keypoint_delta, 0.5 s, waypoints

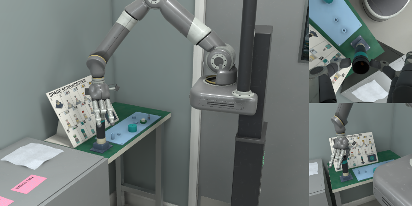R -262 738 1854, 1 100 -1, 34 -1 -94, 48, tips 0 -37 158, 30 125 157, 0 35 161, -30 125 157. Base. Camera 899, 0 34 94, 100 0 0

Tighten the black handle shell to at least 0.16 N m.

R499500499471501461533500543t500506500i500499501m500496499r500500500 B500500500
